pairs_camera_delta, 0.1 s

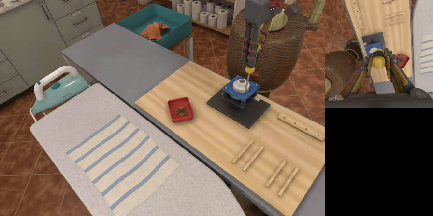R 274 -160 691, 12 65 75, -83 48 -29, 31. Camera 747, -12 -65 -75

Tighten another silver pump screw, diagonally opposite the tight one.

position x=-1 y=-14 z=-4 rotation rx=-4.1 ry=-20.6 rz=-23.5 grip=-9
